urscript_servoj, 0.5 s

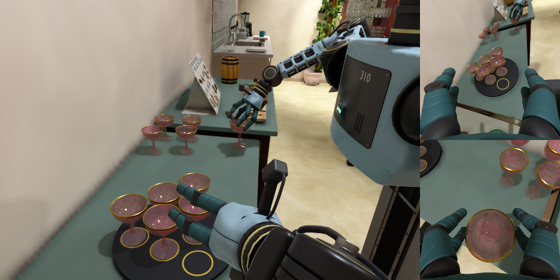R joints 63 124 -96 119 129 -29 31, 334 -480 143, 58 25 -78, 40 -92 0, 76, tips 19 -46 131, 19 46 131, -19 48 131, -19 -47 131. L joints -14 37 33 126 -73 87 -166, 377 244 275, 32 -86 -40, -91 -17 -38, 112, tips 19 66 131, 19 -66 131, -19 -66 131, -19 66 131. Torso joints 692. Base. Camera 377 568 544, 6 -90 -42, -100 -7 2
servoj([1.1079, 2.1677, -1.6773, 2.0774, 2.2458, -0.5021, 0.5405]) # right
rq_move(82) # right
set_thumb([0.019, -0.046, 0.131]) # right
set_index([0.019, 0.046, 0.131]) # right
set_middle([-0.019, 0.048, 0.131]) # right
set_ring([-0.019, -0.047, 0.131]) # right
servoj([-0.2480, 0.6448, 0.5826, 2.2056, -1.2684, 1.5202, -2.8924]) # left
rq_move(0) # left
set_thumb([0.019, 0.066, 0.131]) # left
set_index([0.019, -0.066, 0.131]) # left
set_middle([-0.019, -0.066, 0.131]) # left
set_ring([-0.019, 0.066, 0.131]) # left
set_torso([0.692])
set_base([0.000, 0.000, 0.0000])

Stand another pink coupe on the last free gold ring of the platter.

servoj([1.0849, 2.1579, -1.6522, 2.1263, 2.2172, -0.4940, 0.5596]) # right
rq_move(81) # right
set_middle([-0.019, 0.042, 0.131]) # right
set_ring([-0.019, -0.043, 0.131]) # right
set_base([0.000, 0.000, 0.0001])
